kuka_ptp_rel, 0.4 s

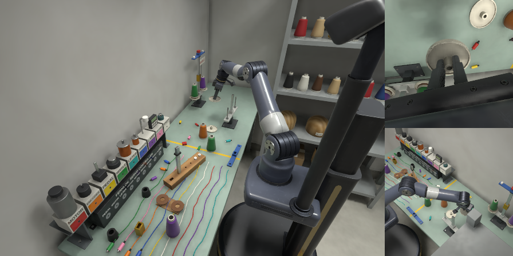R joints 50 57 41 14 76 -65, 511 -464 188, 26 6 -96, -20 98 1, 17. Torso joints 437. Base. Camera 125 785 830, 34 -75 -57, -92 -40 -2

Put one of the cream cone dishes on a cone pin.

PTP_REL {A1 7.63, A2 -2.55, A3 1.35, A4 0.58, A5 3.67, A6 -10.13}
GRIP(0.0)
